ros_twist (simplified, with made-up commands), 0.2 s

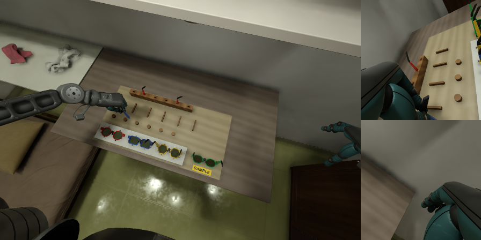R 449 -409 341, 0 0 -100, 100 0 0, 96, tips 15 -12 123, 21 106 124, 4 106 125, -13 107 122. L 418 366 175, 5 -4 -100, -55 83 -6, 0, tips 15 -37 125, 17 -52 126, 7 -44 65, -10 -42 57. Base. Head 17 69. Camera 213 17 821, 35 11 -93, 30 -96 0

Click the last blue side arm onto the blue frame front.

right_twist: {linear: {x: 0.000, y: 0.000, z: 0.000}, angular: {x: 0.00, y: 0.00, z: 0.00}}
right_gripper: {position: 0.096}
right_thumb: {thumb_x: 0.000, thumb_y: 0.000, thumb_z: 0.000}
right_index: {index_x: 0.000, index_y: 0.000, index_z: 0.000}
right_middle: {middle_x: 0.000, middle_y: 0.000, middle_z: 0.000}
right_ring: {ring_x: 0.000, ring_y: 0.000, ring_z: 0.000}
left_twist: {linear: {x: -0.196, y: -0.066, z: -0.037}, angular: {x: 0.02, y: 0.02, z: -1.18}}
left_gripper: {position: 0.000}
left_thumb: {thumb_x: 0.000, thumb_y: 0.000, thumb_z: 0.000}
left_index: {index_x: 0.000, index_y: 0.000, index_z: 0.000}
left_middle: {middle_x: 0.000, middle_y: 0.000, middle_z: 0.000}
left_ring: {ring_x: 0.000, ring_y: 0.000, ring_z: 0.000}
cmd_vel: {linear: {x: 0.000, y: 0.000}, angular: {z: 0.00}}
head: {pan: 0.00, tilt: 0.00}
